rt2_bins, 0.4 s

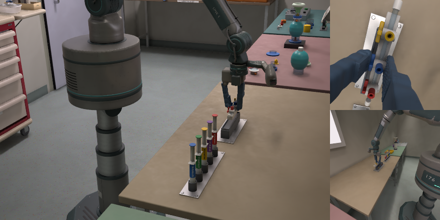R 251 -600 90, 1 -1 -100, 51 -86 2, 24. Base. Camera -852 -1639 720, 54 74 -39, 80 -60 -3

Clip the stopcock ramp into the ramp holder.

0 128 128 123 128 126 128 220 128 128 128
